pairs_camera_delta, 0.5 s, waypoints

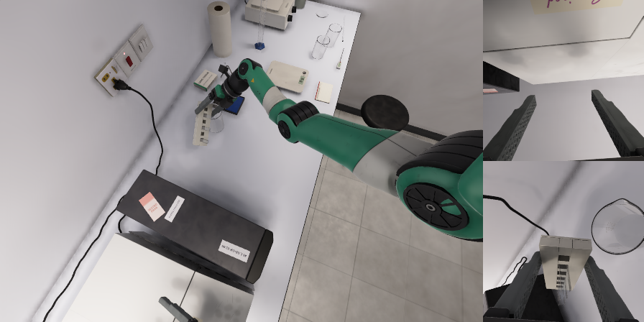R -141 -188 734, -69 35 63, 67 -1 74, 59. L -199 373 431, -83 -14 54, -37 87 -34, 80. Base. Camera 813, 0 -36 -93

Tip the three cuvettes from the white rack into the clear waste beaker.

R: position x=+73 y=-59 z=-39 rotation rx=+21.3 ry=+7.2 rz=-24.0 grip=-10 | L: position x=+0 y=+0 z=+0 rotation rx=+0.0 ry=+0.0 rz=+0.0 | base forward=+0 left=+0 turn_left=+0.0
